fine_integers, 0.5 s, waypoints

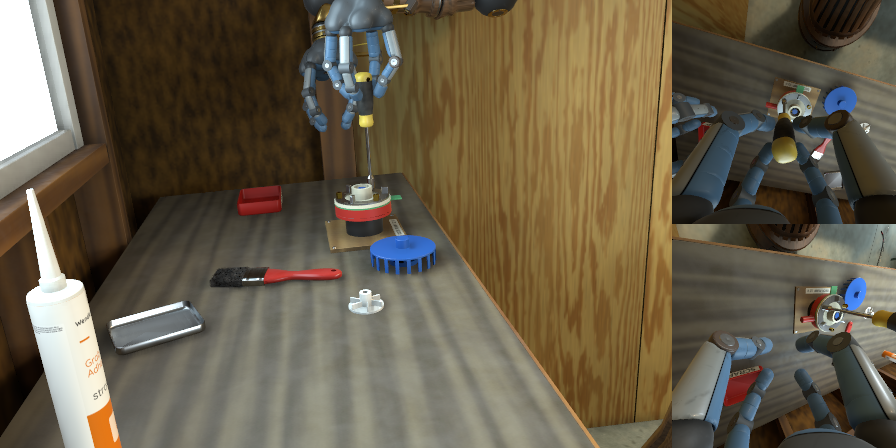R 633 -529 1142, 5 42 -91, 77 56 31, 53, tips 0 -36 178, 37 0 179, 0 36 179, -36 0 179. L 600 -352 1224, -1 0 -100, -80 60 1, 41, tips 0 30 179, 31 0 179, 0 -30 179, -30 0 178. Base. Camera 863 868 1383, -14 -94 -32, -98 18 -9
63269,-52890,114225,-12637,-26513,-6213,5311,0,-3630,17834,3655,-41,17883,9,3641,17861,-3632,-42,17898,59965,-35225,122421,14092,-28026,-71,4096,0,3040,17862,3085,24,17860,-7,-3016,17872,-2994,8,17839,0,0,0

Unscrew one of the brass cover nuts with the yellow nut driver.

63264,-52871,114225,-12638,-26521,-6206,5325,0,-3587,17823,3648,-32,17888,18,3630,17866,-3598,-41,17855,59959,-35214,122515,-14,-31410,-3,4085,0,2973,17873,3098,23,17856,-7,-2967,17837,-2979,-1,17831,-2,10,2
